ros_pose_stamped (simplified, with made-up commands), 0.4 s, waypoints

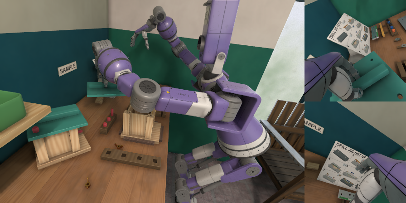R 528 -303 365, 0 0 -100, 97 -26 0, 96, tips 15 -12 123, 21 106 124, 4 106 125, -13 107 122. L 637 11 198, 0 0 -100, -45 89 0, 17, tips 16 -30 124, 24 -61 125, 6 -61 125, -10 -43 56. Base. Camera 325 761 516, 6 -89 -45, -99 -13 11
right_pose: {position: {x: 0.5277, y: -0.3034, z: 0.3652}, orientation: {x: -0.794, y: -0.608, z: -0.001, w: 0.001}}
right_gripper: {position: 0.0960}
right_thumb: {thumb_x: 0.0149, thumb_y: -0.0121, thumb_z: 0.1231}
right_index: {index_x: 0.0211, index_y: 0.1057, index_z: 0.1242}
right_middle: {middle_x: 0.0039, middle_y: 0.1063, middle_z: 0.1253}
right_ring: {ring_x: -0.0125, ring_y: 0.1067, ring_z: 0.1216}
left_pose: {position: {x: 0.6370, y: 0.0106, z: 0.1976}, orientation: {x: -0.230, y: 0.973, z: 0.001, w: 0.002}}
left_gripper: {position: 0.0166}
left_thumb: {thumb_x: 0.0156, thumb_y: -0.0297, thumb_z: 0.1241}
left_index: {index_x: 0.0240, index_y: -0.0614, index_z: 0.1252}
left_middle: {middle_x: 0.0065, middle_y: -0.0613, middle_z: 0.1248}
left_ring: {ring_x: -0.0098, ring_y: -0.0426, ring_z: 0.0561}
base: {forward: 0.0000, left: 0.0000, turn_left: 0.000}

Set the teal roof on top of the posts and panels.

right_pose: {position: {x: 0.5275, y: -0.3034, z: 0.3656}, orientation: {x: -0.794, y: -0.608, z: -0.001, w: 0.001}}
right_thumb: {thumb_x: 0.0149, thumb_y: -0.0120, thumb_z: 0.1231}
left_pose: {position: {x: 0.6183, y: 0.0239, z: 0.2009}, orientation: {x: -0.448, y: 0.894, z: 0.001, w: -0.001}}
left_gripper: {position: 0.0020}
left_thumb: {thumb_x: 0.0174, thumb_y: -0.0507, thumb_z: 0.1170}
left_index: {index_x: 0.0221, index_y: -0.0521, index_z: 0.1216}
left_middle: {middle_x: 0.0058, middle_y: -0.0509, middle_z: 0.1202}
left_ring: {ring_x: -0.0098, ring_y: -0.0427, ring_z: 0.0560}
base: {forward: 0.0000, left: -0.0001, turn_left: 0.000}
